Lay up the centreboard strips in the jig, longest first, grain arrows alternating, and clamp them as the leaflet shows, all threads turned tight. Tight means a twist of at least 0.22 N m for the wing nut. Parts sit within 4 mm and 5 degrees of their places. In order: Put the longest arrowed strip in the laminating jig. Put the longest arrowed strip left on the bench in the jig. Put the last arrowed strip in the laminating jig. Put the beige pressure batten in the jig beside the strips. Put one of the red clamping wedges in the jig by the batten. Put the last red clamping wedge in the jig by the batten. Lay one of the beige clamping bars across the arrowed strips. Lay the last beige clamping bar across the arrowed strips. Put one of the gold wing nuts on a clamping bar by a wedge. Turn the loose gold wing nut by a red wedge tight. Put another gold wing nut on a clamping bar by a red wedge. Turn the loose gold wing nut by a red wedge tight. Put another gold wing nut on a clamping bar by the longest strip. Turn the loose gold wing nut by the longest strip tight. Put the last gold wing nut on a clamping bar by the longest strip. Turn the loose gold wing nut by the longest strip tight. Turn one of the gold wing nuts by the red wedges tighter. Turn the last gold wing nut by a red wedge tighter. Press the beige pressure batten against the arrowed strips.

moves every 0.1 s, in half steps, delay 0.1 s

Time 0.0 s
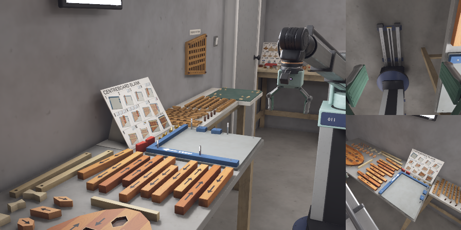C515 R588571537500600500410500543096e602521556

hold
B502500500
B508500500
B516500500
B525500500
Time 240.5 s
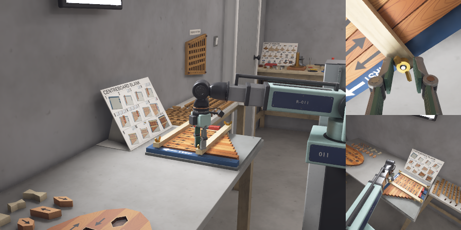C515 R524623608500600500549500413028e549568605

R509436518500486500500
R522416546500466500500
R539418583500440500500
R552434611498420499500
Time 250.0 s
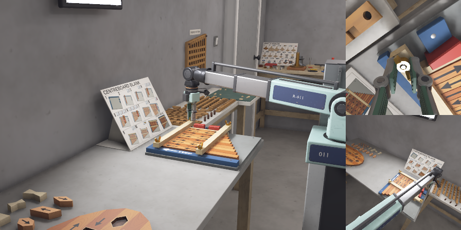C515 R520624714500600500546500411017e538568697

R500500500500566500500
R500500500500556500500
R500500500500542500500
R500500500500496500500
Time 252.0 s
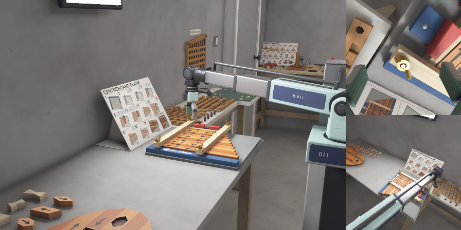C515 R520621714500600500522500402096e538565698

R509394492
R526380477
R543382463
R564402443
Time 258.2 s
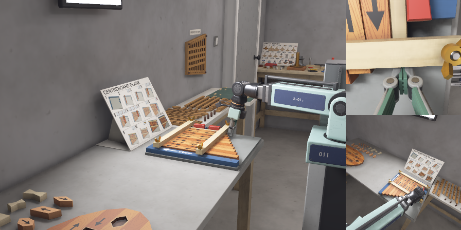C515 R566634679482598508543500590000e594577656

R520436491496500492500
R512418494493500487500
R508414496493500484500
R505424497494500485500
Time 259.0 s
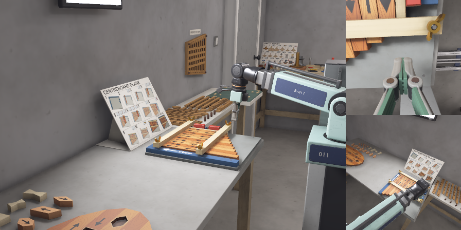C515 R570613677493600504543500590000e591561658

hold
R500486500498500499540
R498472499498500496540
R500452500496500492540
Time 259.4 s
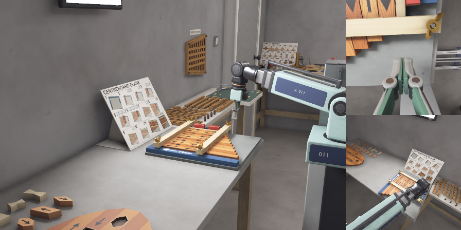C515 R570611677494600503543500590016e591559658

R501442498495500491540
R500444500495500491540
R500456500496500492540
R500474500497500495525
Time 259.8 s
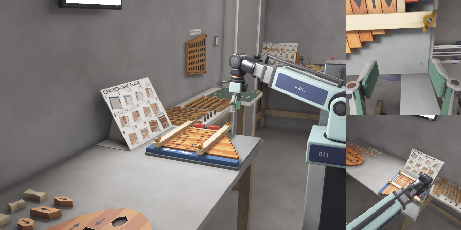C515 R570602677499600501543500590091e588551660

hold
hold
hold
hold
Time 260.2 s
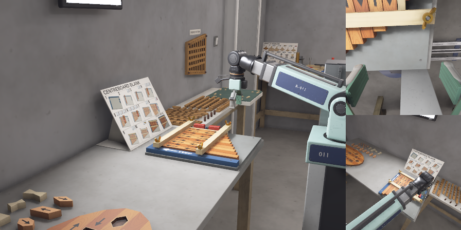C515 R570601677500600500543500590096e587550660

hold
hold
hold
hold
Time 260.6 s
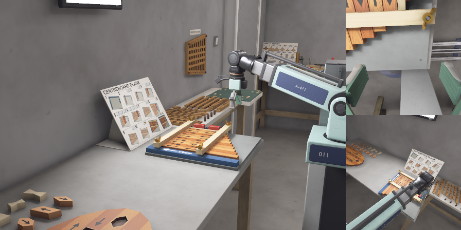C515 R570601677500600500543500590096e587550660

hold
hold
hold
hold
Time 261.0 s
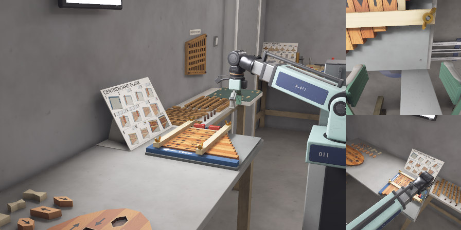C515 R570601677500600500543500590096e587550660

done
